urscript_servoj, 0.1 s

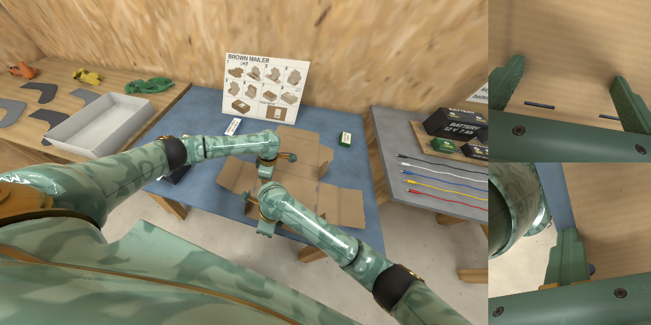R joints 38 8 -74 101 78 -125 28, 308 20 13, 0 1 -100, 100 6 0, 0. L joints 59 18 -75 76 87 -91 -6, 490 63 16, 1 -14 -99, -100 -5 0, 90. Torso joints 352. Base. Camera 128 28 599, 55 22 -80, 37 -93 0
servoj([0.6688, 0.1431, -1.2861, 1.7541, 1.3586, -2.1821, 0.4952]) # right
rq_move(255) # right
servoj([1.0283, 0.3143, -1.3094, 1.3214, 1.5140, -1.5894, -0.1030]) # left
rq_move(47) # left
set_torso([0.352])
set_base([0.000, 0.000, 0.0000])

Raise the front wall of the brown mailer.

servoj([0.6854, 0.1420, -1.2794, 1.7685, 1.3850, -2.2069, 0.5156]) # right
servoj([1.0169, 0.3098, -1.3102, 1.3066, 1.4975, -1.5682, -0.1158]) # left
set_base([0.000, 0.000, -0.0001])
